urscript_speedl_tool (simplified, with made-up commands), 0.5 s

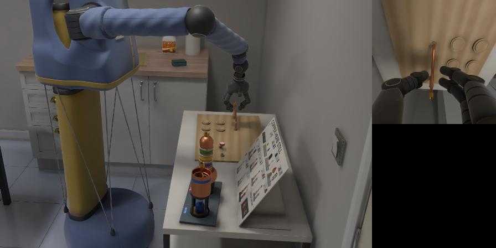R 278 873 2033, 1 96 28, -100 -1 5, 24, tips 0 -24 176, 15 23 178, -15 22 178. Base. Camera 994, 1 43 90, 100 -2 0

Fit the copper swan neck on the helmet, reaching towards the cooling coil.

speedl(in_tool([-0.008, -0.003, 0.024, -0.01, 0.00, -0.01]), a=5)
rq_move(215)
set_thumb([0.000, 0.000, 0.000])
set_index([0.000, 0.000, 0.000])
set_middle([0.000, 0.000, 0.000])
set_base([0.000, 0.000, 0.000])
